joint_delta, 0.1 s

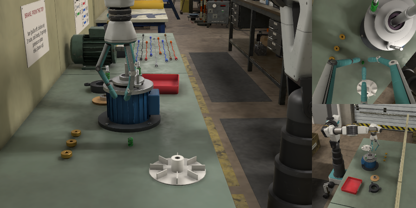R joints 115 25 -120 96 -71 69 61, 508 -28 132, 0 0 -100, -100 -1 0, 29, tips 0 -21 199, 18 11 199, -18 11 199. Torso joints 329. Base. Camera 428 1027 466, -1 -95 -32, -100 1 -1

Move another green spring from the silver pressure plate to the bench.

R546565495489529548419500t500501500i500500500m500499500 T498 B500500500
